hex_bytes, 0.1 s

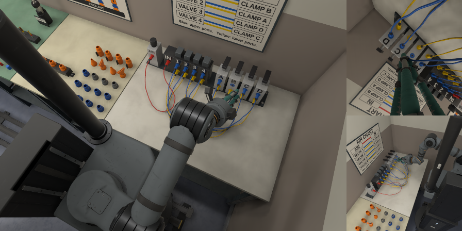R 222 846 479, 58 42 70, -26 91 -33, 15. Base. Camera 979, -4 91 41, 100 5 0

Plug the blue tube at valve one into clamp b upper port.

7C280C80D80A73178AFFF800800800
